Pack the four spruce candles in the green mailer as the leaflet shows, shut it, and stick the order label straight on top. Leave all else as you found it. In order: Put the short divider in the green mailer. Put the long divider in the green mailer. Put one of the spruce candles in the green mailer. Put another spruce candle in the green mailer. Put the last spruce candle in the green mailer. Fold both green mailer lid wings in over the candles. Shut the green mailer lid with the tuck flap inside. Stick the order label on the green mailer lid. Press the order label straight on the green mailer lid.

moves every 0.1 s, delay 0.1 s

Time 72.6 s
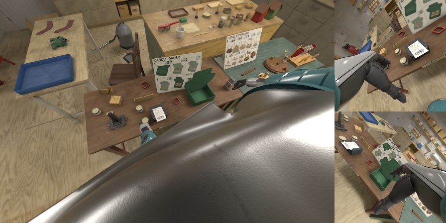C563 R604627339500600500444500583096t515488623i521606624m504606625e607582251 L475661296500600500556500417096t515512623i521394624m504394625e454610210

hold
R497500505501502500500t500506501i500494501m500494500 L494496499
R493500514501506499500t500511501i500489501m500488500 L483491496500502500500
R488500525502511498500t500511501i500488501m500488500 L470485493500503500500
R483501535503515498500t500512500i500488500m500488500 L460480491500504500500
R480501542504518497500t500512500i500489500m500488500 L454477490500504500500
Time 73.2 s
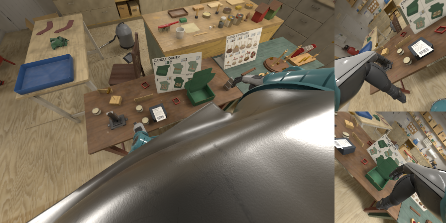C563 R599627349502600502456499590078t515500624i521592626m504593625e605585256 L464655293500600500553500415096t515512623i521394624m504394625e446610205

R478501545504520496500t500512500i500489500m500488500 L452476490500504500500e460495486
R477501547504521496500t500513500i500489500m500488500 L452476490500504500500
R477500548504521496500t500512500i500489500m500488500e475523541 L452475490500504500500
R477501548504521495500t500510500i500488500m500488500e470521545 L452476489499504500500
R477501548503521495500t500509500i500494500m500495500e467517548 L452476489499504500500
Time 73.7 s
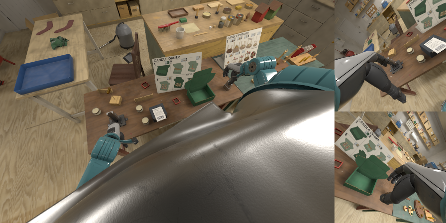C563 R588628373511599506492495600042t515518624i521575626m504575625e595595277 L439642288500600500546500411096t515512623i521394624m504394625e425606197

R477501548503521495500t500502500i500495500m500495500 L452475489500505500500
R477501548502521495500t500503500m500497500 L452475489500505500500
R476501548502521494500i500497499m500498499 L452475490500504500500
R476501549502521494500t501512498i500491498m500496499 L452476490500504500500
R477502547501520494500t500502500i500498500m500499500 L453476490500504500500
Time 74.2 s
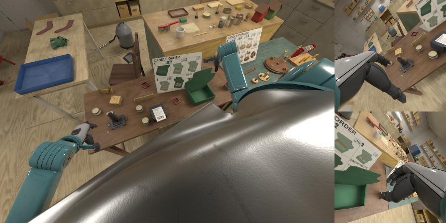C563 R577628399522598503529490595029t515524624i521568625m504569625e574597304 L413629282500600500539500408096t515512623i521394624m504394625e406595189

R479501543500518495500t501508498i500495499m500497499 L454476490500504500500
R483501535500515496500t499496501i500504501m500501501 L461480491500503500500
R487501525500511497500 L470485493500503500500
R493501514500506498500 L482491495
R497501505m500501500 L493496498
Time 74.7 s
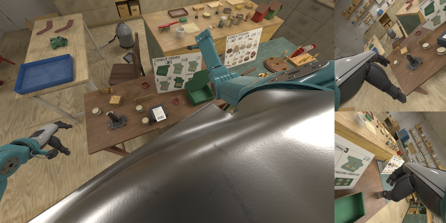C563 R569628415528596497551488585029t515525624i521568625m504569626e557587323 L395620278500600500533500406096t515512623i521394624m504394625e395583183

Rt500499500i500501500
hold
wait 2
R500500500
B504504505
B511510513
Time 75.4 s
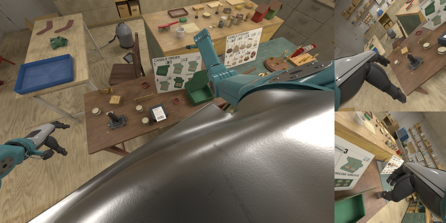C563 R569628415528596497551488585030t515524625i521569625m504569625e555587324 L395619278500600500533500406096t515512623i521394624m504394625e394583183

B519518522
B526525531
B532531538
B536535544
B540540550
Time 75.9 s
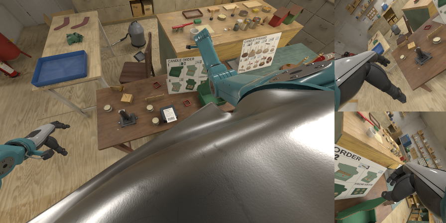C563 R569628415528596497551488585030t515524625i521569625m504570625e556587323 L395619278500600500533500406096t515512623i521394624m504394625e395583183

B544544554
B546546557
B547548559
B548548559
B547547558
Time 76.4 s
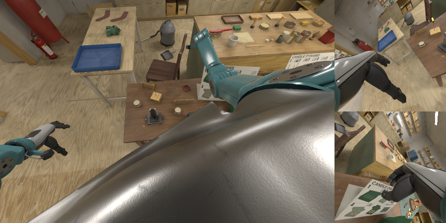C563 R569628415528596497551488585030t515524625i521569625m504570625e551587325 L395619278500600500533500406096t515512623i521394624m504394625e393583181

B545545555
B542542552
B538538547
B533533541
B528527534
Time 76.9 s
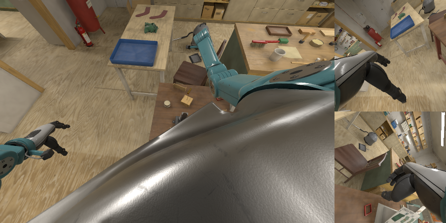C563 R569628415529596497551488585030t515524625i521569625m504570625e557587323 L395620278500600500533500406096t515512623i521394624m504394625e396583183

B521520526
B514514518
B507507509
hold
hold
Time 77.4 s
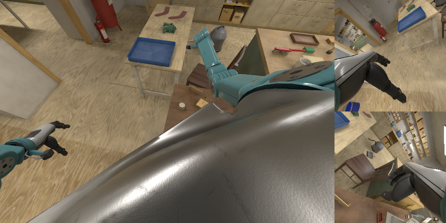C563 R569628415529596497551487585030t515524625i521569625m504570625e557587323 L395620278500600500533500406096t515512623i521394624m504394625e396583183

hold
hold
hold
hold
hold
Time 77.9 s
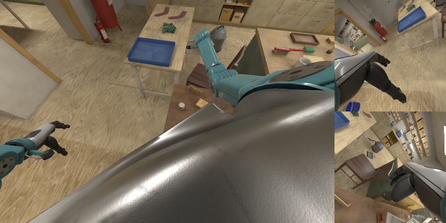C563 R569628415528596497551487585030t515524625i521569625m504570625e557587323 L395619278500600500533500406096t515512623i521394624m504394625e395583183

hold
hold
hold
hold
R500503500 L500503500
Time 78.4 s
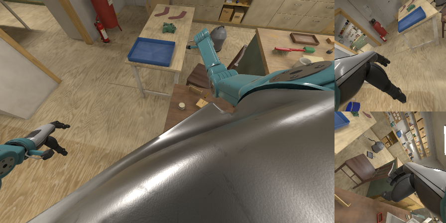C563 R569628415528596497551488585030t515524625i521569625m504570625e556587323 L395619278500600500533500406096t515512623i521394624m504394625e395583183

R500508500e498508500 L500508500e500508500
R500513500e498515500 L500513500e500515500
R500518500e498521500 L500517500e500520500
R500521500e498522500 L500521500e500522500
R500526500e498523499 L500526500e501524500
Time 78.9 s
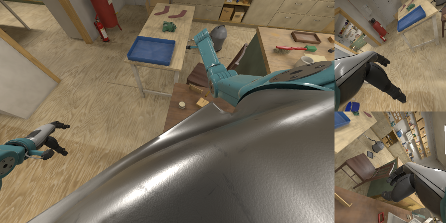C563 R569628415528596497551488585030t515524625i521569625m504570625e555588323 L395619278500600500533500406096t515512623i521394624m504394625e395585183

R500527500e498523499 L500527500e502524499
R500525500e498522500 L500525500e501523499
R500522500e499522500 L500523500e500522500
R500522500e499522500 L500522500e500522500
R500521500e499522500 L500520500e500521500
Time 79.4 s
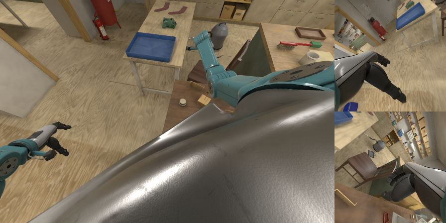C563 R569630415528596497551488585030t515524625i521569625m504570625e555588323 L395621277500600500533500406096t515512623i521394624m504394625e396584182

R500521500e499522500 L500520500e500521500
R500520500e499522500 L500520500e499521501
R500521500e499522500 L500521500e499521500
R500522500e499522500 L500522500e500521500
R500521500e499522500 L500521500e500521500
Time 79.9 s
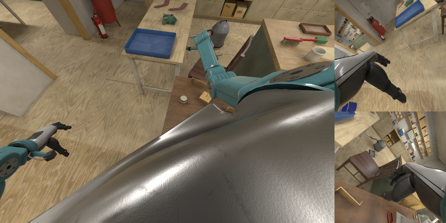C563 R570630414528596497551488585030t515524625i521569625m504570625e555589322 L396621277500600500533500406096t515512623i521394624m504394625e396585182

R500521500e499522500 L500521500e500522501
R500522500e499522500 L500521500e500522501
R500520500e499522500 L500520500e499521501
R500520500e499522500 L500521500e499521500
R500521500e499522500 L499521500e499521500
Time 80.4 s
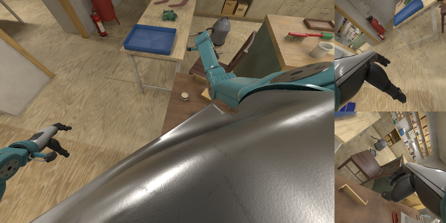C563 R570630414528596497551487585030t515524625i521569625m504570625e555590321 L396621276500600500533500406096t515512623i521394624m504394625e397585181

R500521500e499523500 L500521500e499521501
R500521500e499523500 L500520500e499521501
R500521500e499523500 L500521500e499521500
R500520500e499523500 L500520500e499521500
R500517500e499523500 L500517500e498520501
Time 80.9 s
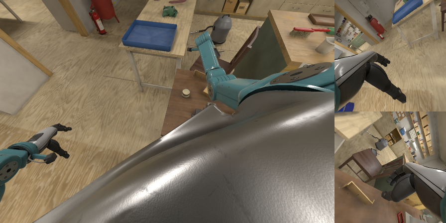C563 R571630412528596497551488585030t515524625i521569625m504570625e555590320 L397621275500600500533500406096t515512623i521394624m504394625e397584180

R500512500e499520500 L500512500e497517501
R500507500e498512500 L500507500e498511501
R500502500
hold
hold
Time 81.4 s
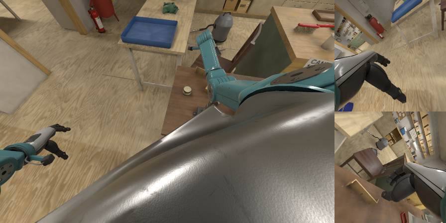C563 R571628412528596497551487585030t515524625i521569625m504570625e555590319 L397619274500600500533500406096t515512623i521394624m504394625e397584180

hold
hold
R502510497500502500500
R504520495500505500500
R506529493500508500500
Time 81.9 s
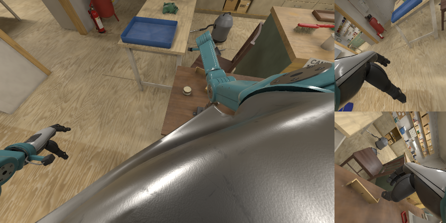C563 R572632411528596496553488584030t515524625i521569625m504570625e555591319 L397619274500600500533500406096t515512623i521394624m504394625e397584180

R507533492500509500500
R506533492500508500500
R505528494500506499500
R503523497
R501521499500501500500
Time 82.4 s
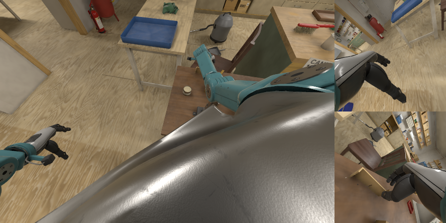C563 R575647407528596493563487577030t515524625i521569625m504570625e553590320 L397619274500600500533500406096t515512623i521394624m504394625e397584180

R500519500
R500516500
R500509500
R500503500
hold
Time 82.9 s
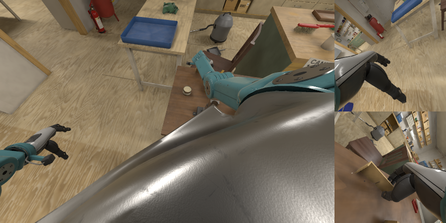C563 R575654407528596493563487576030t515524625i521569625m504570625e552588322 L397619274500600500533500406096t515512623i521394624m504394625e397584180

hold
Rt500506500i500495500m500495500
hold
Ri500495500m500495500
Rt500505500i500495500m500495500
Rt500504500i500495500m500495500
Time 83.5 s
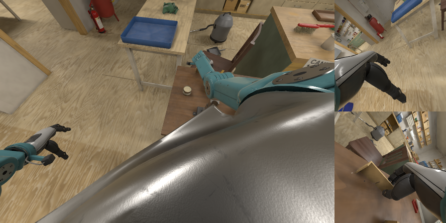C563 R575654407528596493563487576019t515530625i521564625m504564625e552588322 L397619274500600500533500406096t515512623i521394624m504394625e397584180

Rt500505500i500495500m500495500
Rt500505500i500495500m500495500
Rt500505500i500495500m500495500
Rt500505500i500495500m500495500
Rt500505500i500494500m500495500
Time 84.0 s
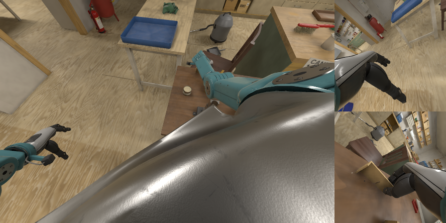C563 R575654407528596493563487576003t515538625i521555626m504556626e552588322 L397619274500600500533500406096t515512623i521394624m504394625e397584180

Rt500505500i500494500m500494500
Rt500503499i500498499m500499499
Rt501508497i499496497m500498498
R500501500t501513495i499493496m500497497
Rt501514495i499493496
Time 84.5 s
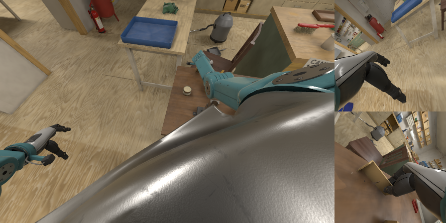C563 R575654407528596493563488576000t515540624i521553626m504554625e552588322 L397619274500600500533500406096t515512623i521394624m504394625e397584180

Rt501514495i500491496m500495498
hold
Rm501495498
hold
R500494500 L495498499500498502500t500495501i500505501m500506500
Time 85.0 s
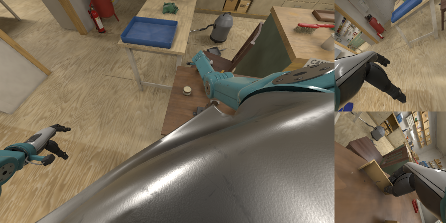C563 R575654407528596493563487576000t515540624i522553625m504554625e552588322 L397619274500600500533500406096t515512623i521394624m504394625e397584180

R500484500 L485494498500496504500t500489501i500511501m500511500
R495474498500497500500 L474490496501493508500t500489501i500512501m500512500
R486467494500491500500 L464486494501490511500t500487500i500512500m500512500
R477464489500486500500 L459485493500488513500t500488500i500511500m500512500
R470464486500483500500 L457484494499487513500t500488500i500511500m500512500
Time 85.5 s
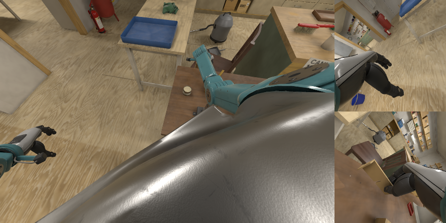C563 R570640405528596496554487583000t515540624i522553625m504554625e554595314 L382614272485599500546507411070t515496624i521411626m504410625e395581179

R465466485500481500500 L463486495499489512500t500487500i500511500m500512500
R462468484500481500500 L472489496499492509500t500488500i500512500m500512500
R462468483499481500500 L482493498499495506500t500490500i500512500m500512500
R461469483499481500500 L492497499t500491500i500505500m500505500
R461469483500481500500 L498500500500499501500t500498500i500505500m500505500
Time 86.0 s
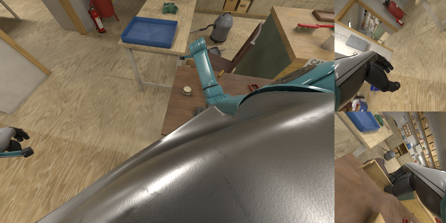C563 R550622397528596507523487597000t515540624i522553625m504554625e554601304 L369609270472596496556513418037t515480624i521428626m504428625e393580181

R460470483500481500500 L500500500t500497500m500503500
R460470483499481500500 Lm500502500
R459471483499481500500e497498504 Lt501488498i500508498m500504499
R459471483500481500500 Lt500499500i500502500m500501500
R460471483500481500500 Lt499500500i500499500
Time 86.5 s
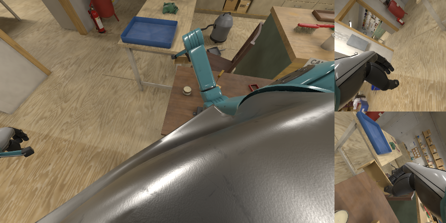C563 R527605387524596517485486598000t515540624i522553625m504554625e552602304 L369609270472596496556513418025t516473624i521434625m504431625e393580181

R459471483499481500500 Lt499504501
R459471483499481500500t502513495
R460472484500481500500
R460472483500481500500
R460472483499481500500
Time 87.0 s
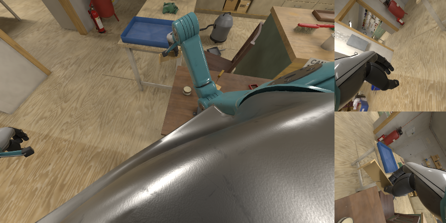C563 R508592379518595524455487588000t516540624i522553625m504554625e545598309 L369609270472596496556513418030t515476625i521431625m504431625e393580181

R459472483499481500500
R460472483500482501500
R463473484500482501500e488483518
R469477486499485500500e493483518
R477483490499489500500
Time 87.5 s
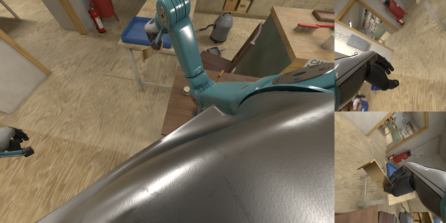C563 R488578370510595528429487570000t516540624i522553625m504554625e537590318 L369609270471596496556513418030t515476625i521431625m504431625e393580181

R485490494500493501500
hold
R499499500500499500500
hold
hold
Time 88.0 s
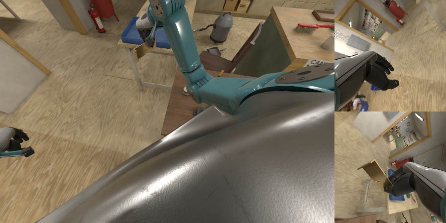C563 R484575369508596528425487565000t516540624i522553625m504554625e535589319 L369609270472596496556513418030t515476625i521431625m504431625e393580181

B499499499
B498496498
B496491496
B494486493
B491482490
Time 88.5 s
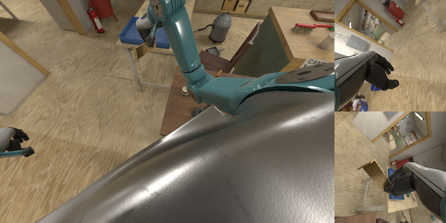C563 R484575369508596528425487565000t516540624i522553625m504554625e534589319 L369609270472596496556513418030t515476625i521431625m504431625e393580180

B489477487
B487473485
B485469483
B483465482
B481461479
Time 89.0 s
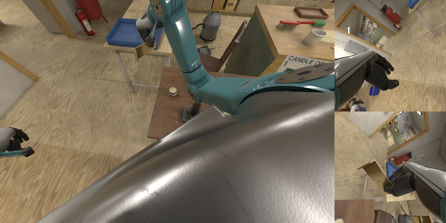C563 R484575369508596528425487565000t516540624i522553625m504554625e535589319 L369609270472596496556513418030t515476625i521431625m504431625e394580180

B479457477
B477454475
B476451474
B474448472
B472445470
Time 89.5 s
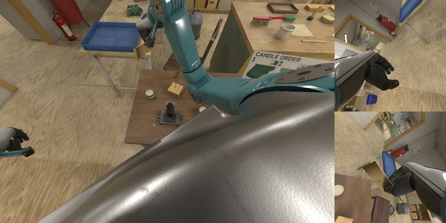C563 R484575369508596528425487565000t516540624i522553625m504554625e531589319 L369609270472596496556513418030t515476625i521431625m504431625e391580179

B471442469
B470440468
B469439466
B468437465
B468436465
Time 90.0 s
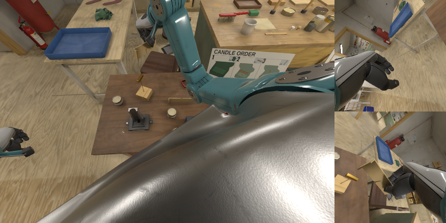C563 R484575369508596528425487565000t516540624i522553625m504554625e535589319 L369609270472596496556513418030t515476625i521431625m504431625e394580181

B467435465
B467434465
B466434464
B466434464
B467434464
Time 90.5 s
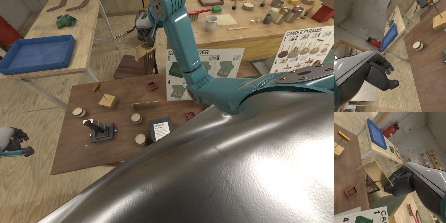C563 R484575369508596528425487565000t516540624i522553625m504554625e529589319 L369609270472596496556513418030t515476625i521431625m504431625e390580178

B467434465
B467436465
B468437465
B469438466
B470440468
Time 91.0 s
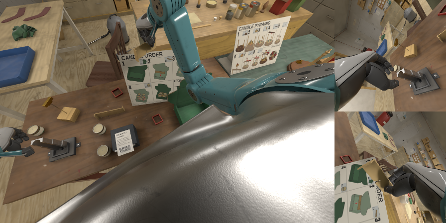C563 R484575369508596528425487565000t516540624i522553625m504554625e530589319 L369609270471596496556513418030t515476625i521431625m504431625e390580179

B472443469
B473445470
B474448472
B475450473
B477453475
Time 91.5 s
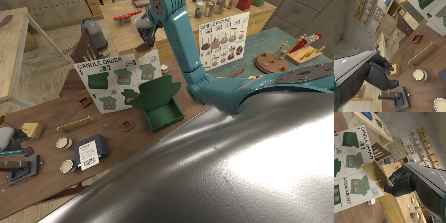C563 R484575369508596528425487565000t516540624i522553625m504554625e535589319 L369609270471596496556513418030t515476625i521431625m504431625e393580181

B479457477
B481461479
B483465481
B485469483
B487473485
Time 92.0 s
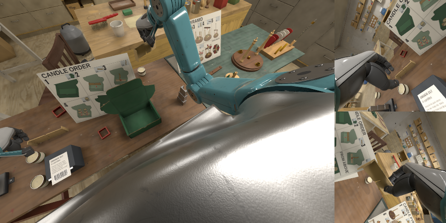C563 R484575369508596528425487565000t516540624i522553625m504554625e534589319 L369609270471596496556513418030t515476625i521431625m504431625e393580181

B489477488
B491481490
B493486492
B495491495
B498495498
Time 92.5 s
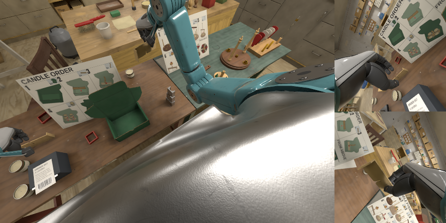C563 R484575369508596528425487565000t516540624i522553625m504554625e534589319 L369609270471596496556513418030t515476625i521431625m504431625e393580180

hold
hold
hold
Rt503513496i498490496
hold
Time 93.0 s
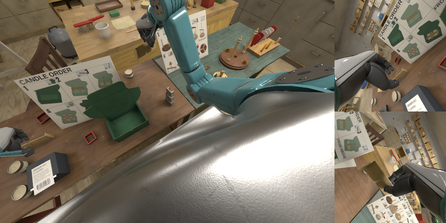C563 R484575369508596528425487565000t516540624i522553625m504554625e535589319 L369609270472596496556513418030t515476625i521431625m504431625e393580181

hold
hold
L490503503
L479505506
L467508509
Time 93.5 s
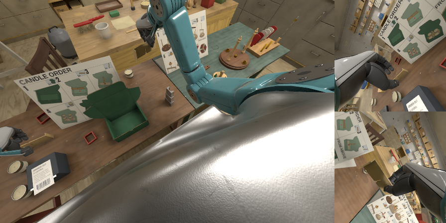C563 R484575369508596528425487565000t516540625i521553625m504553625e535589319 L365610272472596496556513418030t515476625i521431625m504431625e393580182

L458510512
L454511513
L453512513
L453515513
L455518513
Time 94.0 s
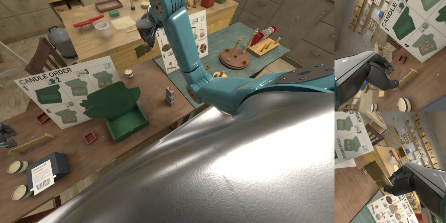C563 R484575369508596528425487565000t516540625i521553625m504553625e535589319 L341616278472596495556512418030t515476625i521431625m504431625e390579191

L459522512
Rt501513495 L464525510
L474524507
L484520505
L493512502
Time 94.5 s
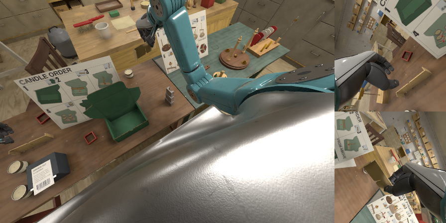C563 R484575369508596528425487565000t516540624i521553625m504554625e535589319 L325628283472596495556512418030t515476625i521431625m504431625e390580204

hold
L500500500
L500500500500499500500
hold
hold
L501509500
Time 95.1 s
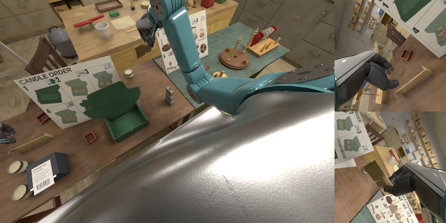C563 R484575369508596528425487565000t516540624i521553625m504554625e535589319 L325629283472596495557513419030t515476625i521431625m504431625e390580204

L501519500
L502528500
L501532500
L501531500
L501527500
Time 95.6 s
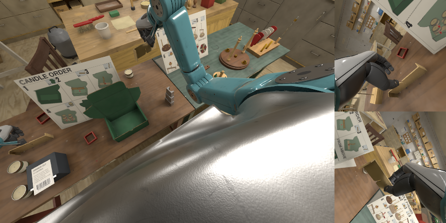C563 R484575369508596528425487565000t516540624i521553625m504554625e535589319 L325641283472596495557513419030t515476625i521431625m504431625e394584208

L501523500
L500520500
L500517500
L500515500
L500510500
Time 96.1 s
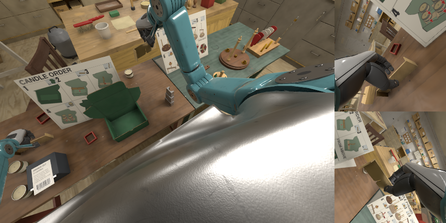C563 R484575369508596528425487565000t516540624i521553625m504554625e535589319 L325652283472596495557513419030t515476625i521431625m504431625e396585213

hold
hold
hold
Lt500493500i500505500m500505500
hold
Li500505500m500505500
